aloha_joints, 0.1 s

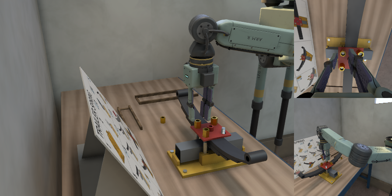R joints -59 105 79 90 76 100 71, 748 115 148, 1 1 -100, -97 25 -1, 31. Torso joints 582. Base. Camera 1268 666 515, -49 -78 -39, -84 54 -3
[-1.035, 1.825, 1.376, 1.574, 1.324, 1.751, 1.234, 0.26, 0.582, 0.000, 0.000, 0.000]

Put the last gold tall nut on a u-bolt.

[-1.002, 1.898, 1.375, 1.588, 1.247, 1.745, 1.018, 0.28, 0.582, 0.000, 0.000, 0.000]
